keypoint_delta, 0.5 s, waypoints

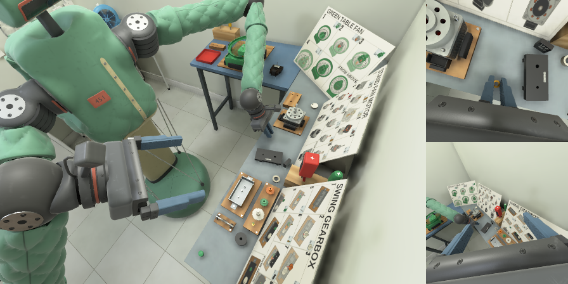R -105 299 162, 81 48 34, 39 0 -92, 110. L 121 782 555, 38 90 -21, -48 0 -88, 14. Camera 824, -15 81 56, 98 18 0

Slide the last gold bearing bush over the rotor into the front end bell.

R500500500 L611388577510499515499499507
